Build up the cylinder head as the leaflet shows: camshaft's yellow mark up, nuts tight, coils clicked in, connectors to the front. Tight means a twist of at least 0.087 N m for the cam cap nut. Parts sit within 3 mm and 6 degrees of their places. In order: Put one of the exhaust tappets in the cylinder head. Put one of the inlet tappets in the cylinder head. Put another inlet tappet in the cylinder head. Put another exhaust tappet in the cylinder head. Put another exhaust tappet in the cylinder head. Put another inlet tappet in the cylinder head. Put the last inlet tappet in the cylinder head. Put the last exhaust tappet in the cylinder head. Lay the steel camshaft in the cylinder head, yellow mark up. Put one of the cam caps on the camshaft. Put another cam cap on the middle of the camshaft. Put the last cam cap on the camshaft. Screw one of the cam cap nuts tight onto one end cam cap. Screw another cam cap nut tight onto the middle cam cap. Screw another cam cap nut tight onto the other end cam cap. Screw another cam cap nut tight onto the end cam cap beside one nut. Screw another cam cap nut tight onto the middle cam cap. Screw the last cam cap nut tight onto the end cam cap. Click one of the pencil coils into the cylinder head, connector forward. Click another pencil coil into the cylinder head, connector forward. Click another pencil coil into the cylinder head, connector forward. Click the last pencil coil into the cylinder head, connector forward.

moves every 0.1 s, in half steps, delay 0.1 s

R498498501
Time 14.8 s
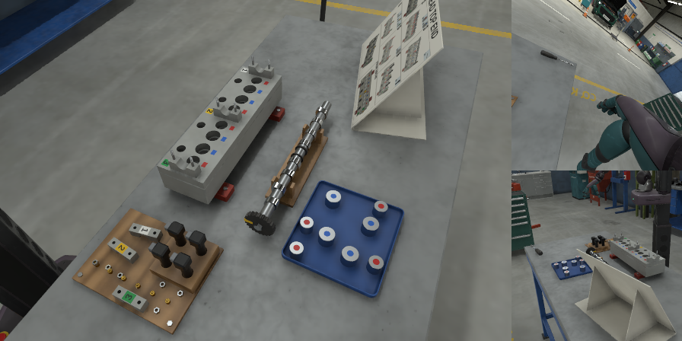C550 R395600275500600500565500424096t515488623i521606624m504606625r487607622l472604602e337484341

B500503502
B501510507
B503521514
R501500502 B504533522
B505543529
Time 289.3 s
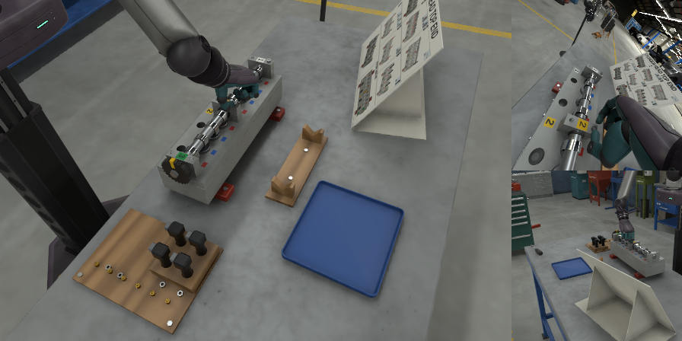C550 R484641420502600502552497585005t518533607i518561608m507543574r490540566l478539560e426515403

R494504498500462500500
Ri501495500
Rt500500498i500497498
Rt501508494i502489493m500500498r500500498l501500498
Rt502516489i504482488m500500497r500500497
R497498497500512500500t503519488i505480486m500500497l501500497
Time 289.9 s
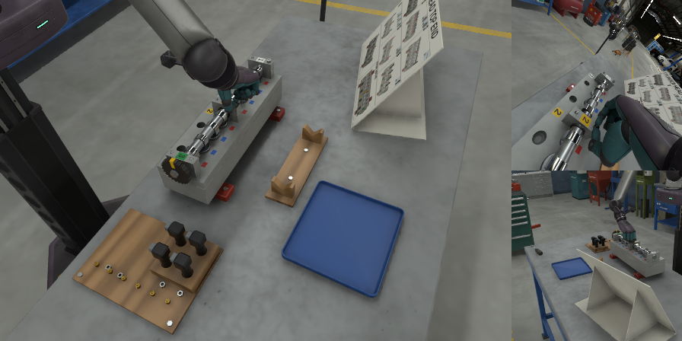C550 R484641420502600503537497593000t518536605i519557608m507544573r490540565l479539559e428518404

R497498497500538500500t503520487i505479485m500500497r500500497
R497498497500562500500m500500497r500500497l501500497
R497498497500576500500t502521487m500500497r500500497e473472468
R497498497500576500500m500500497r500500497l500500498
R497498497500568500500i505479484m500500497r500501497l500500498
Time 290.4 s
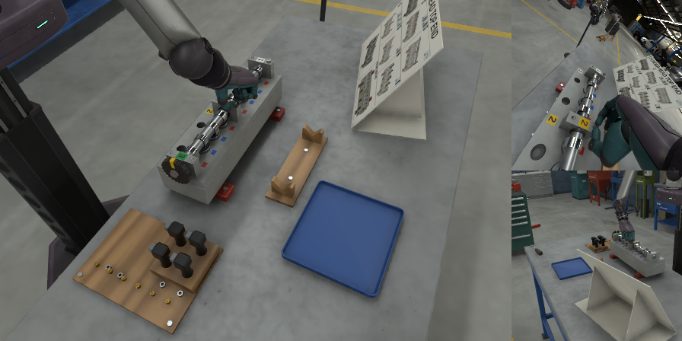C550 R483641420502600502567497574000t518537606i518557608m507544568r490540561l479539555e424513400

R497500497500560500500e482488473
R497500497500548500500m500500497r500501497l500501498
R497500497500530500500
Rt502512493i503487492m500500499r500500499
Rt500501499i500498499m500500502r500500501l500499501
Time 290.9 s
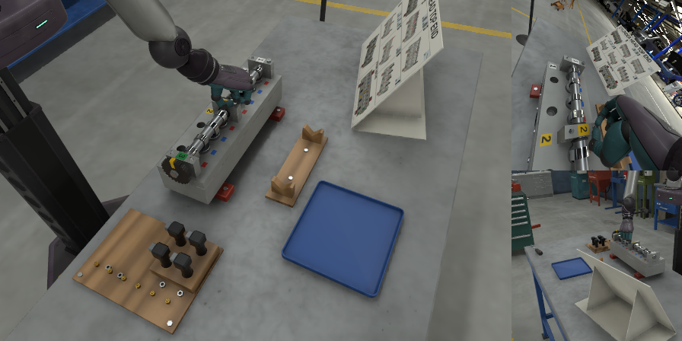C550 R483641420503600501589497545000t518537606i518557609m507544564r490541557l478540552e422511398

Rt500498500i500502500m500500502
Rt500495502i500504500r500500501
R496498499t500495501i500505500
Rt500497500
Rt500500499m500500503r500500502l501500502
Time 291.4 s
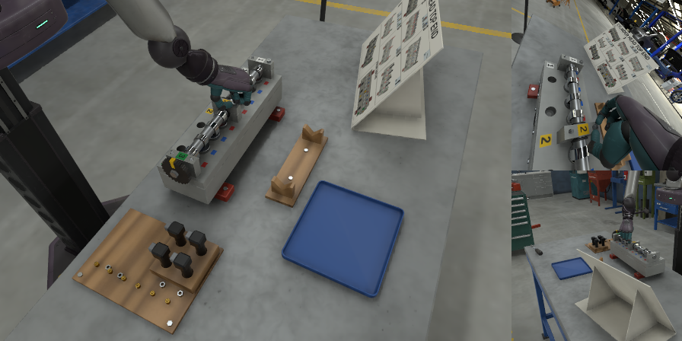C550 R483641419503600501589497545006t518532607i518561608m507544565r490541558l478539553e422511398

Rm500500506r500500504l500500503
Rm499500506l500500503
Rm499500505
Ri500500499r500500502l501500502
R498494499m500500502
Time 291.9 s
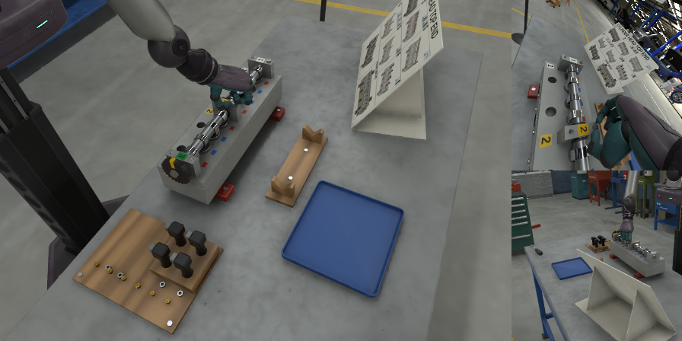C550 R483641420503600501589497545006t518532606i518562608m506543573r490541562l478539556e422510398

R498492499r500500502l500500502
Rr500500502l500500502
R496496499
Rr500500502
hold
hold
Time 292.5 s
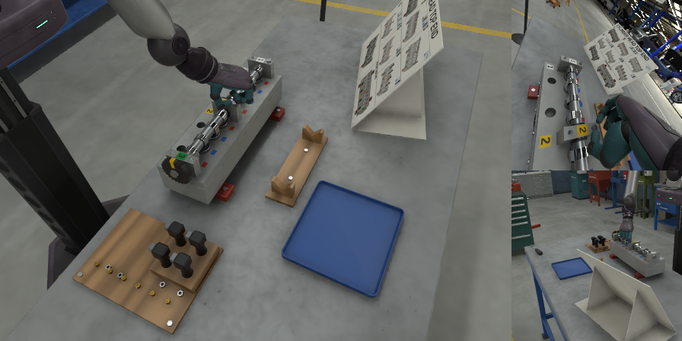C550 R483640420503600501589497545005t518532606i518562608m506543574r490541566l479539559e421510398

R496502501500496500500t500501500i500499500
R498506501500492500500t500505498i500495498m500500498r500500498l500500499
R498506499500492500500t500504500i500495500m500500501r500499500l501500500
R498502499i500496501m500500501
Rt499498501i500496501l500500501
Ri500499500
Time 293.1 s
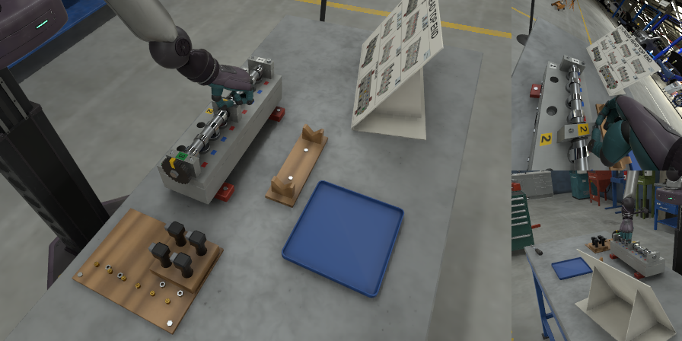C550 R483641420503600501588497548000t518536606i518558608m506543574r490540566l479539559e421511396

Rt500501499i501497498m500500499r500501499l500500499
R496500499500502500500t501504498i501495497m500500498r500501498l500500498
R494500500500518500500t501505498m500500497r500500497e513492547
R494500500500536500500i501494497r500500497l500501498e521484596
R494500500500554500500t500505498m500500498
R494500500500566500500i501493497l500501498
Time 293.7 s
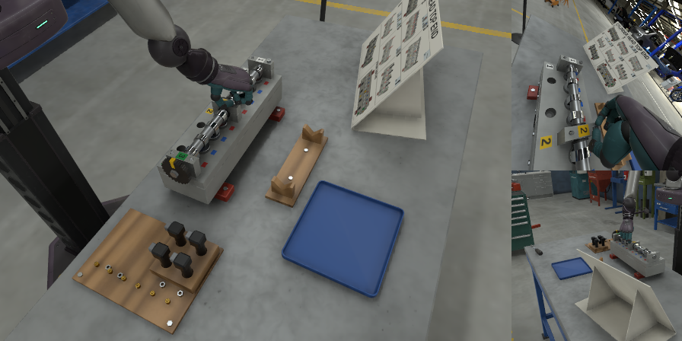C550 R483641420502600501593497537000t517536605i519557608m506543571r490540563l479540557e424509408

R494500498500574500500t501506497i501492496m500500498r500501499
R494500498498576499500t502507497
R494500498498568499500i502491495
R494498500498546499500
Rt501505498i501494497
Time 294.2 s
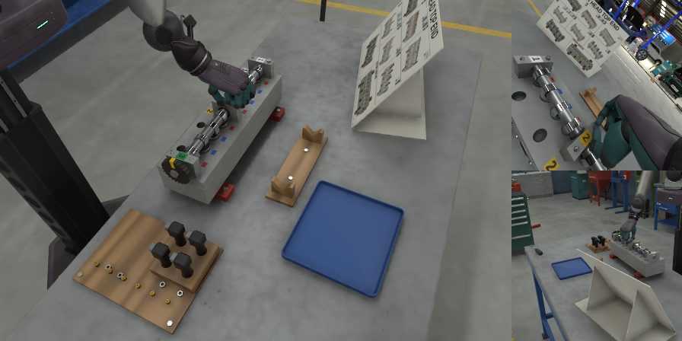C550 R483641420503600500599497488000t517536605i519557608m506543569r491541562l478540556e425508436

R496500499t501501499i500499499
R496500499t500498500i499502500
Rt500496501i499504500
hold
Rt500499500i500502500
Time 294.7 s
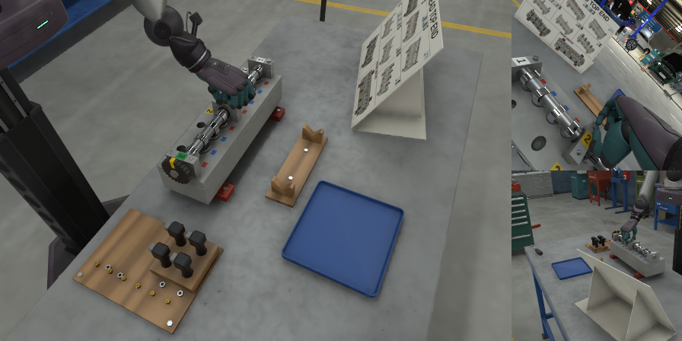C550 R483642420503600499598497482004t516533606i518560608m506543569r491541562l478540556e425509438

Rt501500500i500502500m500500502r500500502l500500501
Rt501500500r500499503l500500502
R498496499t501499500m500500502
R498494499m500500502l500500502
R498492499m500500502r500500502
R496492499m500500502l501499502
